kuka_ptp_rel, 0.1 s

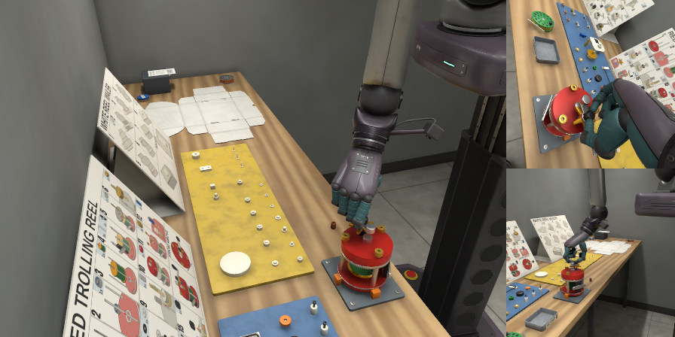R joints -36 63 -9 124 -28 -46 6, 357 224 129, 0 0 -100, 58 82 0, 5, tips 17 31 106, 18 60 107, 6 43 72, -10 40 64, -22 39 57. Torso joints 886. Base. Camera 629 773 614, -11 -84 -53, -99 15 -3

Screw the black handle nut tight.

PTP_REL {A1 -0.13, A2 -0.05, A3 0.03, A4 0.10, A5 0.56, A6 0.06, A7 0.08}
GRIP(0.0)
SET_thumb({thumb_x 0.0, thumb_y 0.9, thumb_z -0.5})
SET_middle({middle_x 0.0, middle_y 0.0, middle_z -1.1})
SET_ring({ring_x 0.0, ring_y -0.1, ring_z -1.3})
